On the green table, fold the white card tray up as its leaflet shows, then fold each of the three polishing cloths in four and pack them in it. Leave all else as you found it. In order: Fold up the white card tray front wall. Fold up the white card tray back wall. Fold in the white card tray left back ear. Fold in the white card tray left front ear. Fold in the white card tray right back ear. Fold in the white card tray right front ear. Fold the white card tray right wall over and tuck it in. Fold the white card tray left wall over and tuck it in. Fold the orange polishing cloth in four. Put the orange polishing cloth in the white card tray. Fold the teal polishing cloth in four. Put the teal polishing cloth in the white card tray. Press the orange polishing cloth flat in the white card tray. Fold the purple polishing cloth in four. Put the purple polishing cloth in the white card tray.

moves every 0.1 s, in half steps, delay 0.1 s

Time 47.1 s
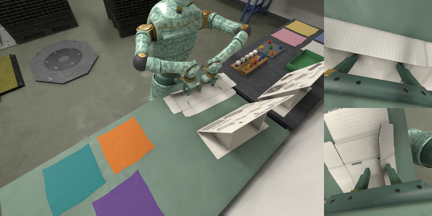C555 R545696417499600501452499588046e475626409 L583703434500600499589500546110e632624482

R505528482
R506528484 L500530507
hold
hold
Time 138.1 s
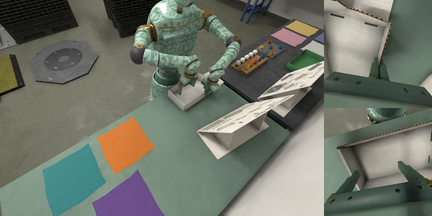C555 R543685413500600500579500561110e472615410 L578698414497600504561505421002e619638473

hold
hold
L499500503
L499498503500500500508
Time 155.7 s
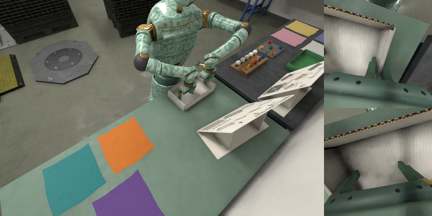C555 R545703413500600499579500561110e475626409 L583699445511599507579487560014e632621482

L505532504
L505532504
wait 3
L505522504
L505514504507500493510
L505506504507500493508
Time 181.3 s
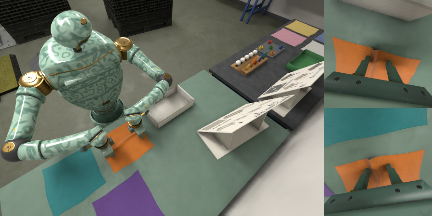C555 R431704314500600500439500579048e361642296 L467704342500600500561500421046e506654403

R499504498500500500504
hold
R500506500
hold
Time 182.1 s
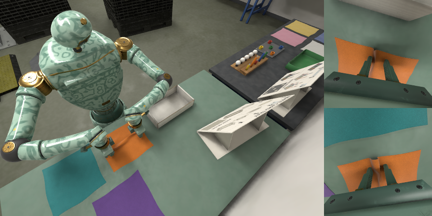C555 R431704314500600500439500579032e361641296 L467704342500600500561500421034e506654403

R500504500500500500496 L501506502500500500494
hold
R500506500
hold
R500506500500500500492 L500504500500500500494
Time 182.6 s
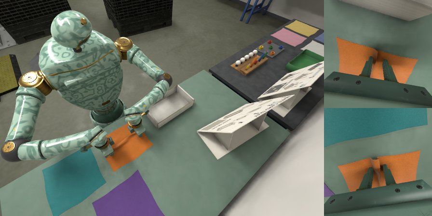C555 R431704314500600500439500579029e361641296 L467704342500600500561500421028e506654403

L500506500
R499504498500500500495 L500506500500500500493
hold
R499506498500500500493 L501506502500500500493
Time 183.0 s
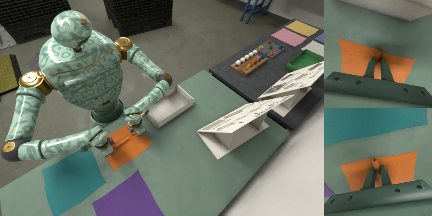C555 R431704314500600500439500579016e361641296 L467704342500600500561500421017e506654403

hold
R499506498500500500497 L501506502502500499497
hold
R499506498 L500506500500500500495
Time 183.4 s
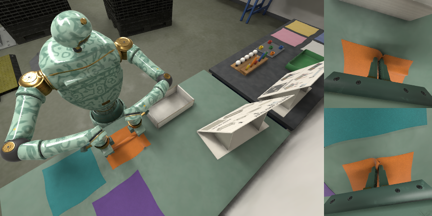C555 R431703315500600500439500579007e361641296 L467704342500600500561500421005e506654403

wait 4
R499504498
hold
R499506498
L503504501
hold
L501506502
hold
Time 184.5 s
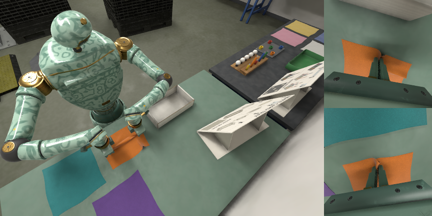C555 R431703315500600500439500579006e361641296 L467704342500600499561500421003e506654403

hold
hold
R499504498
hold
R499506498
hold
hold
hold
hold
R497504499
hold
R499506498
hold
hold
hold
hold
hold
R499504498
hold
R499506498
hold
hold
hold
hold
hold
hold
R499504498
hold
R499506498
hold
hold
hold
hold
hold
hold
R499504498
hold
R499506498
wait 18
R500500500
hold
R500502500500500500495
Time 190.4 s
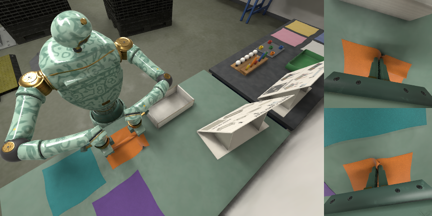C555 R431703315500600500439500579005e361641296 L467704342500600499561499421003e506654403

hold
R500500500
hold
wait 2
R500500500500500500510
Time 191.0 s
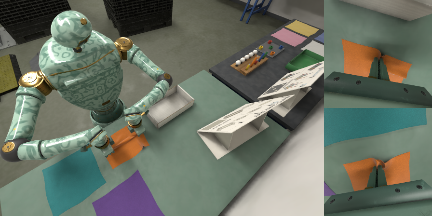C555 R431703315500600500439500579002e361641296 L467704342500600499561500421003e506654403

hold
hold
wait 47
R500500500500500500494
R500500500500500500494
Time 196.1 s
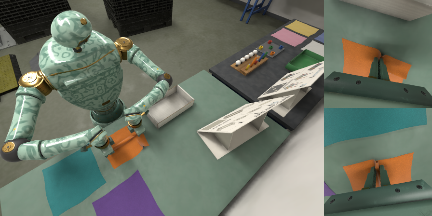C555 R431703315500600500439500579012e361641296 L467704342500600499561500421003e506654403

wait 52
R497504499
L500504500
R497504499
hold
R497502499 L501502502
L501500502
R497500499
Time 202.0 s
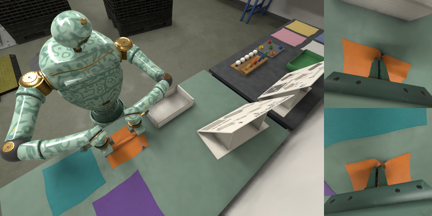C555 R431703314500600500439500579004e361641296 L467704342500600500561500421003e506653403

L500500500
hold
R500500500
hold
hold
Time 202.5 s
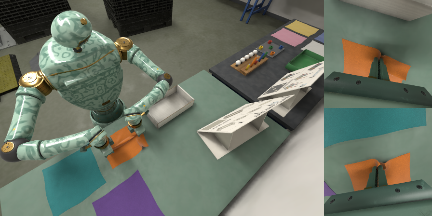C555 R431703314500600500439500579004e360641296 L467704342500600500561500421003e506653403

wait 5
R498496501 L503496501
R498490501 L503490501
R500482500 L500482500
R499476498500500500495 L498476501
R497472499 L499472503
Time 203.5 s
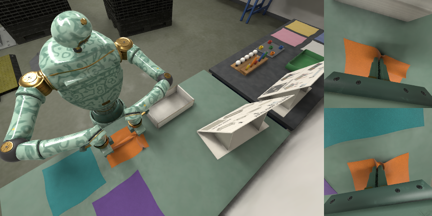C555 R431701314500600500439500579003e360640296 L467702342500600500561500421003e506652403

R498470501 L501468502
R498470501 L501468502
R500470500 L501468502
R500468500 L501468502
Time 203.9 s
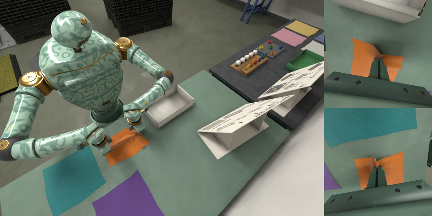C555 R431695314500600500439500579002e360636296 L467695342500600499561500421003e507647402

R498468501 L501468502
R498468501 L501470502
R497470499 L501470502
R497470499 L501468502
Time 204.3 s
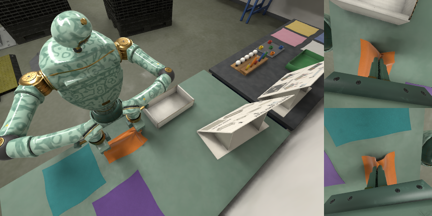C555 R431688314501600500439500579002e360631295 L468688342500600499561500421003e508642402

R497470499 L501468502
R498470501 L501468502
R499470498 L501468502
R499468498 L501468502
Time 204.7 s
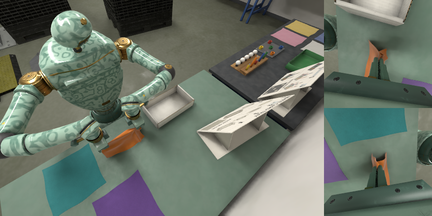C555 R431682314501600500439500579002e360627296 L468682342500600499561500421003e508637401

R497470499 L501470502e499484498
R498474501 L501474502
R498478501 L502478503
R497484499 L502484503502500499500
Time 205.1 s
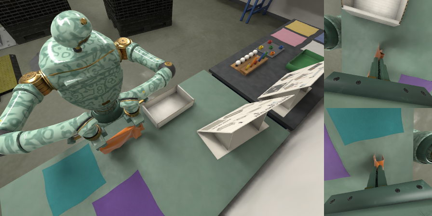C555 R431675314501600500439500579002e360623296 L468675342500600499561500421003e508632401

R497488499 L501488502
hold
R499498498
hold
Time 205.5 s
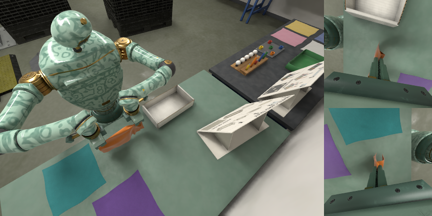C555 R431673314501600500439500579002e360621296 L468673342500600500561500421003e508630401

hold
hold
R497500499
hold
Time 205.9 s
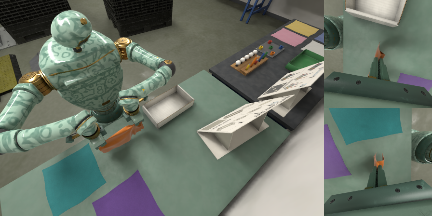C555 R431673314501600500439500579002e360621296 L468673342500600500561500421003e508630401

R500500496 L503500498
R504500491 L507500493
R509500485 L511500488
R513500480 L517500482
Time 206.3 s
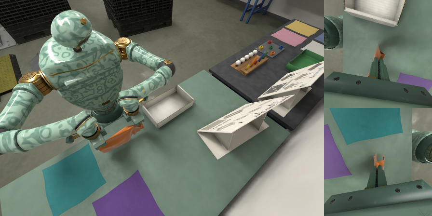C555 R431673313500600500439500579002e360621296 L468673342500600500561500421003e508630401

R517500475 L519500478
R519502474 L523502476
R521502473 L523502473
R521500470 L523500473
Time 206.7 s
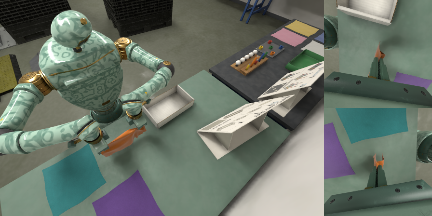C555 R435673309500600501439500579002e363622297 L472673337500600500561500421003e507631399

R521500470 L522500472
R521500470 L522500472
R521500470 L523500473
R521500470 L525500472
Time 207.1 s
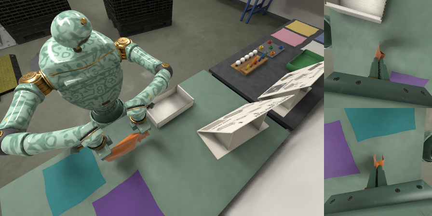C555 R440673302500600501439499579002e367623297 L477673330500600500561501421003e504631396

R519502474 L520502475
R513506480 L514506481
R505512490497502499500 L509512492
R498516501496500498500 L499518503496500498500
